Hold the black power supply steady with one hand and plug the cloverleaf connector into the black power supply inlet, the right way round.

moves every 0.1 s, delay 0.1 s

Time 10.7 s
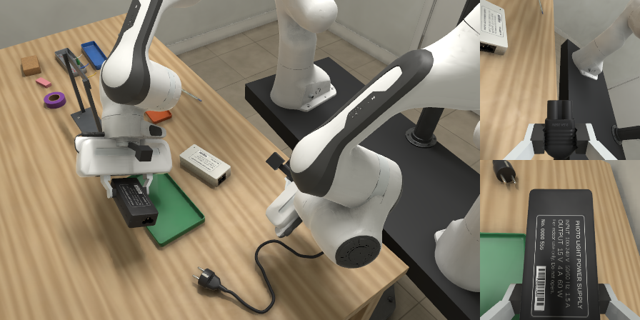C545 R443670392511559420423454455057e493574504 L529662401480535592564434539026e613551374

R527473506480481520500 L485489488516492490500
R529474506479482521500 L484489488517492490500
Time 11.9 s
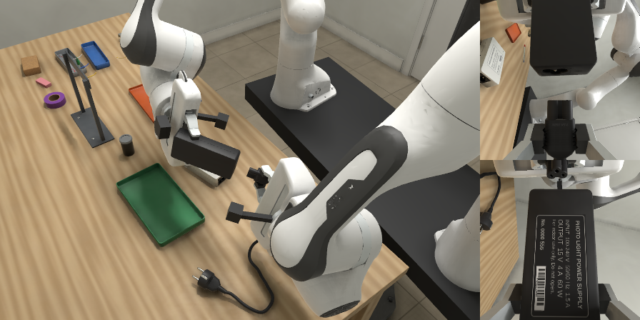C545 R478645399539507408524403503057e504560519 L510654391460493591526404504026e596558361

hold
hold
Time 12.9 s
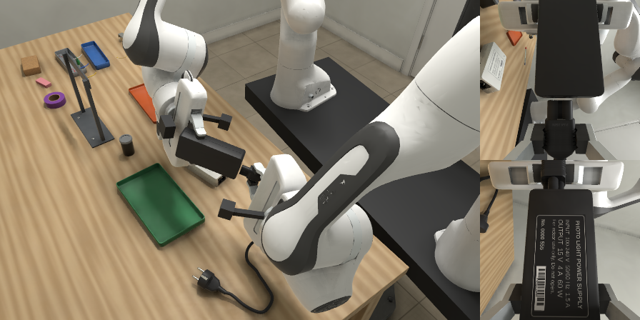C545 R480644399540507409526404505057e505560519 L507653393460494591526404505026e595559362

L493498502
hold
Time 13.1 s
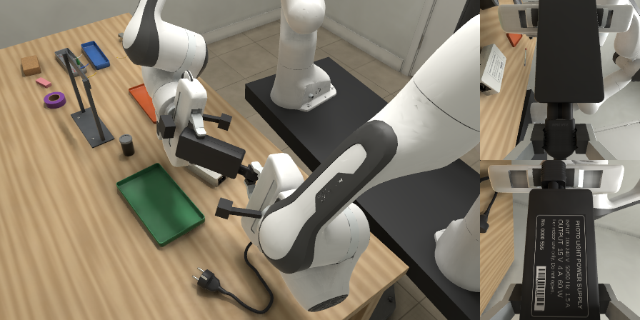C545 R480644399540507409526404505057e505560519 L505653393460494591526404505026e595559362

hold
hold
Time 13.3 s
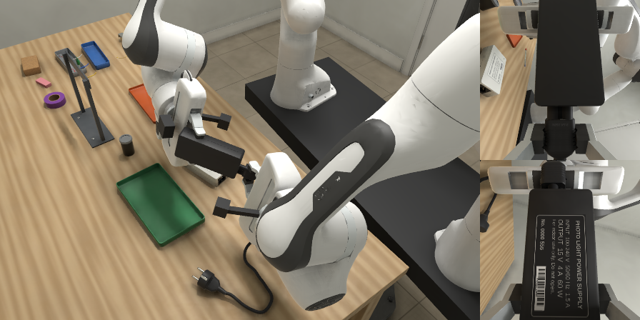C545 R479644399540507409526404505057e505560519 L505653393460494591526404505026e594559362

R503500499 L497499501
R504500498 L495499501
R506501497 L494498502
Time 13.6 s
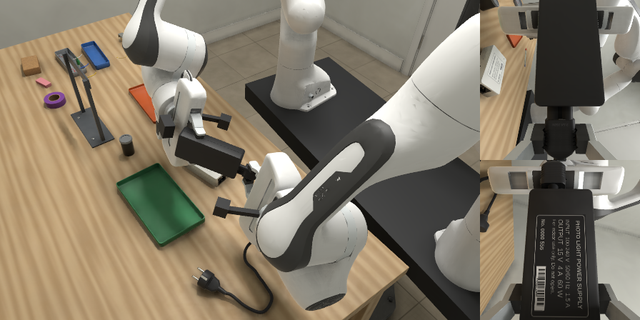C545 R479644399540507409526404505057e505560519 L504653393460494591526404506026e594559362

R509501497 L493497503
R510501497 L492497503
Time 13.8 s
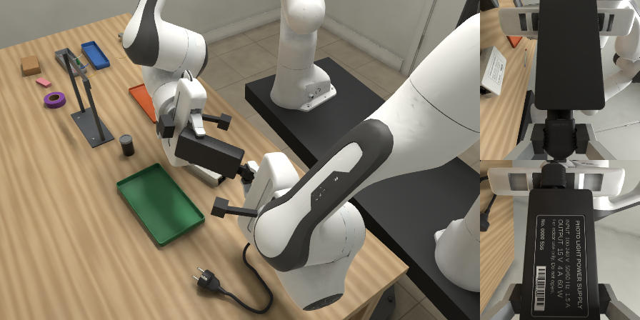C545 R479644399540507409527404504057e505560519 L504653393460494592526404506026e594559362

R512501496 L490496504
R514502494 L489496504
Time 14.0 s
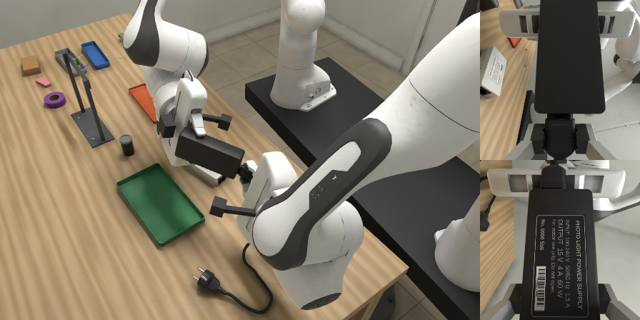C545 R479644399539507408527404504057e505560519 L503653394460495592526404505026e593560362

R516502494 L489495505
R516502494
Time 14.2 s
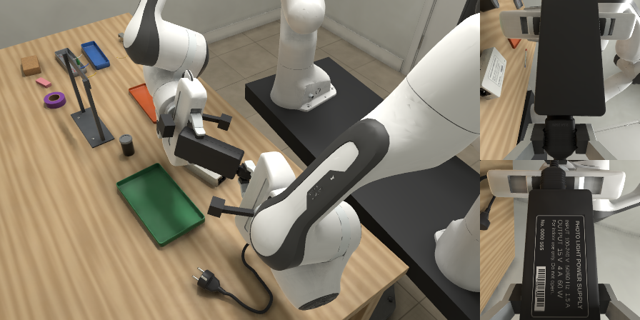C545 R479644399539507408527404504057e506560519 L502653394460494592526404505026e593560362

L492495504
hold
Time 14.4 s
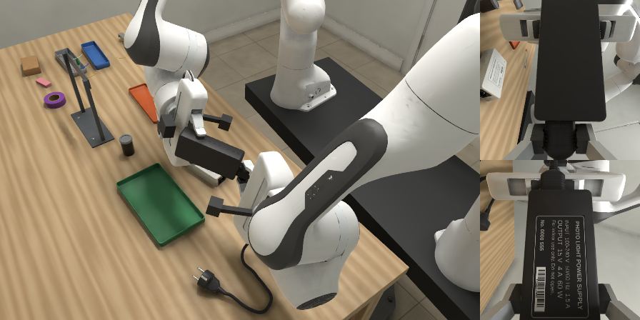C545 R479645399538507408527404504057e506560519 L502653394461495592526404505026e593560362

hold
R512501495 L494496504
R509500496 L496497503
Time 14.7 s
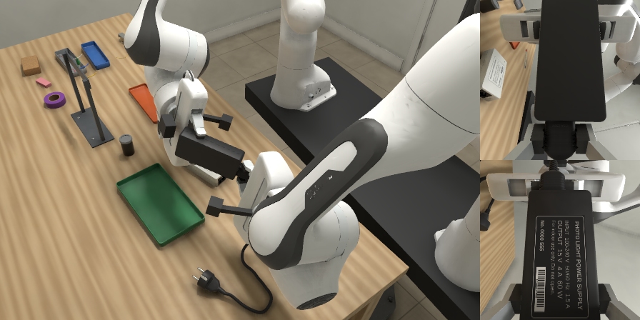C545 R480645399538507408527404504057e506560519 L502653394461495592526404505026e593560362

R505500497 L499497502
R501499498 L501498501
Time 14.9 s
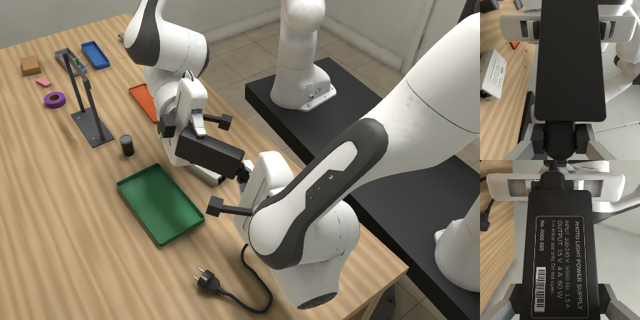C545 R480644399539507408527404504057e506560519 L502653394460494592526404506026e593560362

R498499499 L501499501
R496499501 L502500501
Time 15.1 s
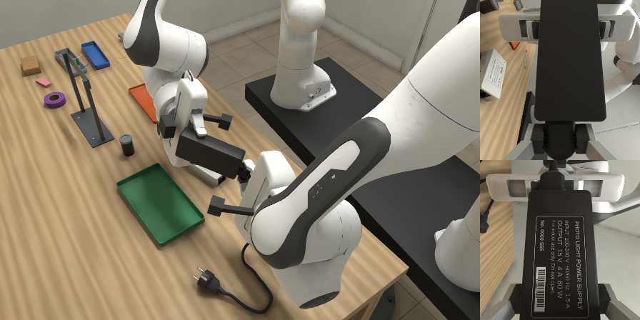C545 R480644399540507409526404505057e505560519 L502652394460494591526404506026e594559362

hold
hold
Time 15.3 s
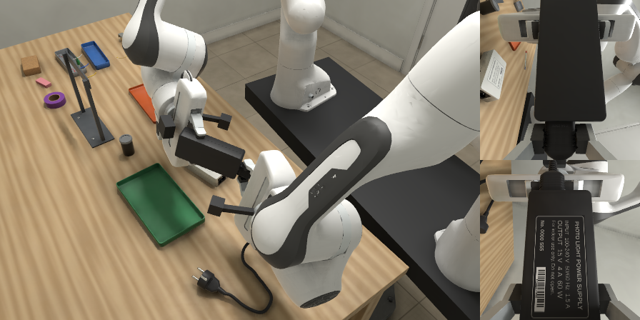C545 R480644399541507409526404505057e505560519 L502652394459494591526404506026e594559362

hold
L500500500500500500500
hold
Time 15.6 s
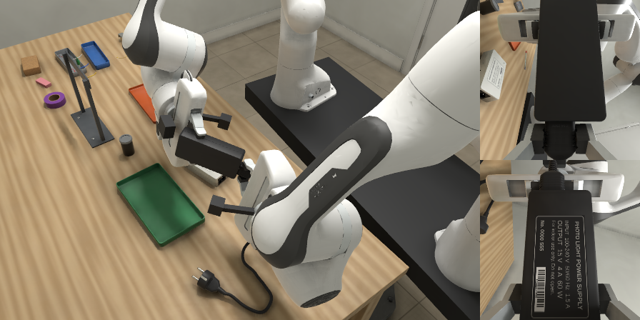C545 R480644399541507409526404505057e505560519 L502652394459494591526404506026e594559362

hold
hold
L500500500500500500500
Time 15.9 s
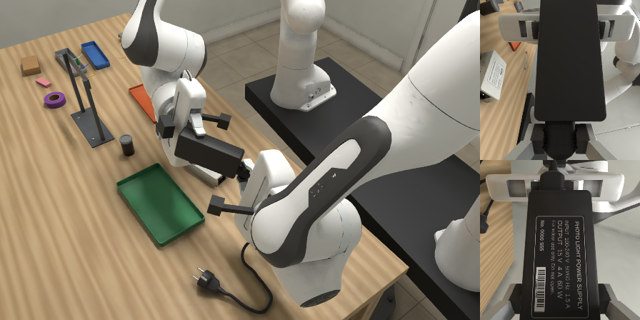C545 R479644399541506409526404505057e505560519 L502652394459494591526404506026e594559362

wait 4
L501500500500500500535
hold
hold
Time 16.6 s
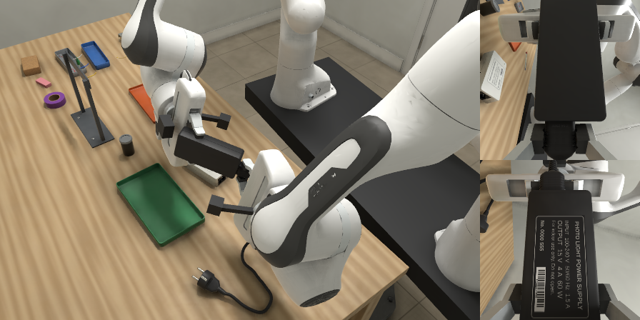C545 R479644399541506409526403505057e505560519 L501652394459494591526404506026e594559362

hold
hold
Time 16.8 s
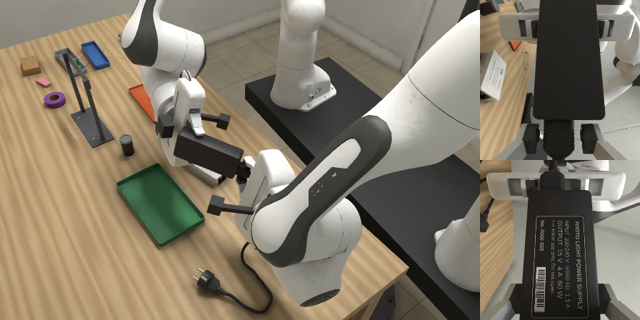C545 R479644399540507409526404505057e505560519 L502652394459494591526404506049e594559362

hold
L504501492500501500500
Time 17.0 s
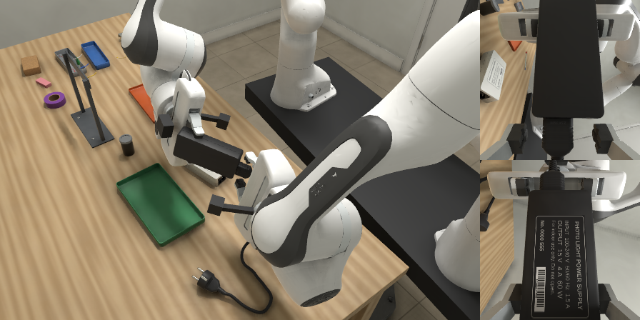C545 R479644399540507409526404505057e505560519 L502652394459494591526404506061e594559362

L512502478
R495500498501502497500 L518503464499499499500
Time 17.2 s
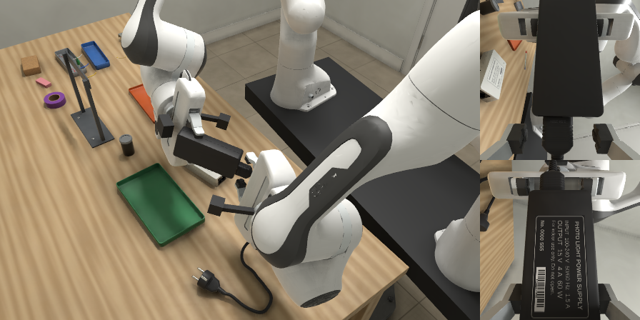C545 R479644399540507409526404505057e505560519 L502652393459495591526404506061e594559362

R486502496504505492500 L520502457496497498500
R477505495508508485500 L518501457492493496500
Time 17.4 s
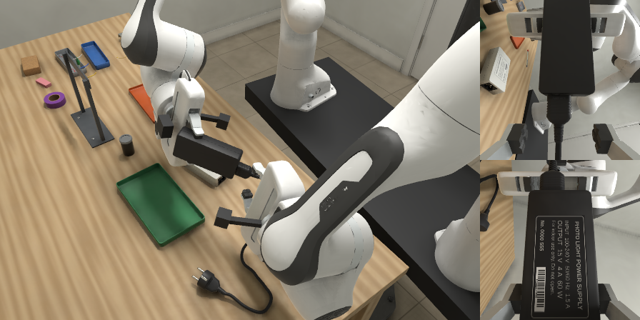C545 R478644399539507408525403504057e504560519 L506653385458495591525403507061e596559360

R470507493511511480500 L516500461488489494500
R467509492513514477500 L513497469487488493500
